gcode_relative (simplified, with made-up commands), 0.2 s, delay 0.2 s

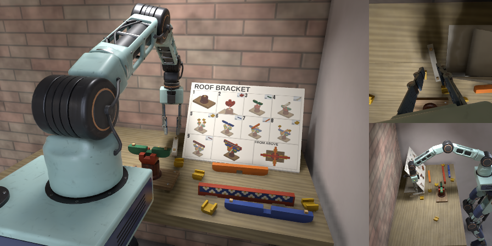R 678 24 96, -2 1 -100, 24 -97 -1, 38. Base. Camera -363 -284 524, 91 22 -35, 24 -97 0

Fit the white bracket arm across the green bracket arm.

G91 G1 X1.9 Y-0.9 Z-7.3
